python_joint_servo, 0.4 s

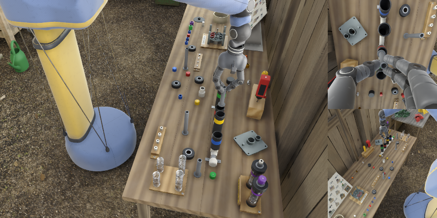R joints 107 41 -127 87 -66 16 -43, 836 -391 252, -5 0 -100, -100 4 5, 5, tips 0 -15 176, 15 12 178, -15 12 178. Torso joints 868. Base. Camera 720 -1337 1019, -11 70 -70, 99 16 0
arm.servo_j([1.869, 0.719, -2.225, 1.521, -1.158, 0.272, -0.752])
arm.gripper.move(0.005)
arm.move_thumb(0.000, -0.015, 0.176)
arm.move_index(0.015, 0.012, 0.178)
arm.move_middle(-0.015, 0.012, 0.178)
torso.move(0.868)
base.move(0.000, 0.000, 0.000)

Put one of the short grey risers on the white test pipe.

arm.servo_j([1.855, 0.715, -2.227, 1.512, -1.159, 0.276, -0.756])
arm.gripper.move(0.000)
arm.move_thumb(0.000, -0.006, 0.172)
arm.move_index(0.015, 0.005, 0.175)
arm.move_middle(-0.015, 0.005, 0.175)
